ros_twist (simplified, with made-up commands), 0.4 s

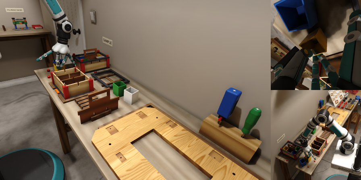R 457 34 68, -29 7 -95, -21 -98 0, 1, tips 0 -9 147, 113 -37 129, 6 6 150, -6 5 150, -112 -37 130. Base. Camera 19 -942 484, 68 53 -51, 64 -77 7

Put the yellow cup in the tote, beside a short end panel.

twist: {linear: {x: 0.000, y: 0.000, z: 0.000}, angular: {x: 0.00, y: 0.00, z: 0.00}}
gripper: {position: 0.028}
thumb: {thumb_x: 0.000, thumb_y: 0.041, thumb_z: -0.037}
index: {index_x: -0.020, index_y: 0.007, index_z: 0.016}
middle: {middle_x: -0.025, middle_y: -0.034, middle_z: -0.038}
ring: {ring_x: 0.029, ring_y: -0.039, ring_z: -0.038}
little: {little_x: 0.020, little_y: 0.006, little_z: 0.017}
cmd_vel: {linear: {x: 0.000, y: 0.000}, angular: {z: 0.000}}
